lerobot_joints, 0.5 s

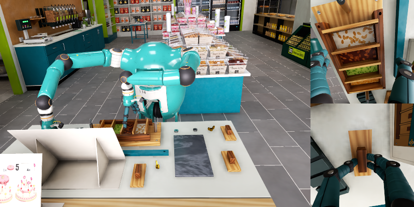R joints 95 68 -109 68 113 -60 12, 554 -428 43, 3 0 -100, 100 1 3, 18, tips 0 -18 146, 12 17 147, -12 17 147. L joints 98 26 -76 102 -94 89 92, 370 -54 117, 2 2 -100, 100 -7 2, 126, tips 0 87 138, 12 -85 140, -12 -85 140. Torso joints 467. Base. Camera 1425 349 696, -89 -22 -40, -22 97 -5
{"right_j1.pos": 95.3, "right_j2.pos": 68.3, "right_j3.pos": -109.3, "right_j4.pos": 67.9, "right_j5.pos": 113.2, "right_j6.pos": -59.5, "right_j7.pos": 11.5, "right_grip.pos": 14, "right_thumb_x.pos": 0.0, "right_thumb_y.pos": -18.3, "right_thumb_z.pos": 145.6, "right_index_x.pos": 11.5, "right_index_y.pos": 16.8, "right_index_z.pos": 146.6, "right_middle_x.pos": -11.5, "right_middle_y.pos": 17.0, "right_middle_z.pos": 146.7, "left_j1.pos": 97.6, "left_j2.pos": 25.8, "left_j3.pos": -75.5, "left_j4.pos": 101.8, "left_j5.pos": -93.8, "left_j6.pos": 88.8, "left_j7.pos": 91.8, "left_grip.pos": 100, "left_thumb_x.pos": 0.0, "left_thumb_y.pos": 86.8, "left_thumb_z.pos": 138.2, "left_index_x.pos": 11.5, "left_index_y.pos": -85.2, "left_index_z.pos": 140.2, "left_middle_x.pos": -11.5, "left_middle_y.pos": -85.2, "left_middle_z.pos": 140.0, "t1.pos": 467.3, "forward.pos": 0.0, "left.pos": 0.0, "turn_left.pos": 0.0}

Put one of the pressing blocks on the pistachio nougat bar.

{"right_j1.pos": 96.5, "right_j2.pos": 69.3, "right_j3.pos": -108.6, "right_j4.pos": 68.9, "right_j5.pos": 112.8, "right_j6.pos": -61.3, "right_j7.pos": 9.5, "right_grip.pos": 0, "right_thumb_x.pos": 0.0, "right_thumb_y.pos": 14.7, "right_thumb_z.pos": 125.6, "right_index_x.pos": 11.5, "right_index_y.pos": -11.3, "right_index_z.pos": 133.6, "right_middle_x.pos": -11.5, "right_middle_y.pos": -9.0, "right_middle_z.pos": 133.7, "left_j1.pos": 92.7, "left_j2.pos": 47.2, "left_j3.pos": -73.8, "left_j4.pos": 116.2, "left_j5.pos": -91.9, "left_j6.pos": 88.7, "left_j7.pos": 66.8, "left_grip.pos": 100, "left_thumb_x.pos": 0.0, "left_thumb_y.pos": 87.3, "left_thumb_z.pos": 137.6, "left_index_x.pos": 11.5, "left_index_y.pos": -85.6, "left_index_z.pos": 140.0, "left_middle_x.pos": -11.5, "left_middle_y.pos": -85.0, "left_middle_z.pos": 140.3, "t1.pos": 467.4, "forward.pos": 0.1, "left.pos": 0.0, "turn_left.pos": 0.0}
